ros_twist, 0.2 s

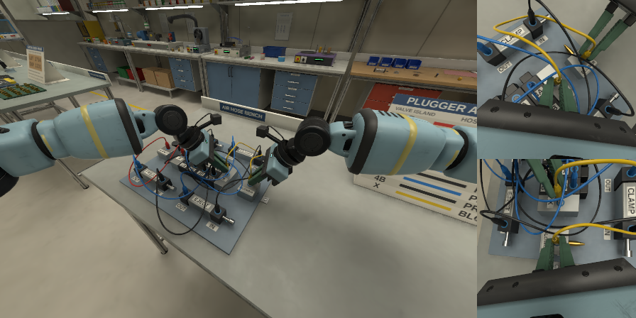R 536 -51 68, 15 55 -82, 96 -27 -1, 12. L 580 40 79, 7 -57 -82, -99 -12 0, 12. Base. Head -1 41. Camera 212 -1 427, 76 -1 -65, -1 -100 0

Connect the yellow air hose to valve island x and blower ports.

right_twist: {linear: {x: 0.000, y: 0.000, z: 0.000}, angular: {x: 0.00, y: 0.00, z: 0.00}}
right_gripper: {position: 0.000}
left_twist: {linear: {x: 0.002, y: -0.006, z: -0.026}, angular: {x: 0.00, y: 0.00, z: 0.00}}
left_gripper: {position: 0.000}
cmd_vel: {linear: {x: 0.000, y: 0.000}, angular: {z: 0.00}}
head: {pan: 0.00, tilt: 0.00}
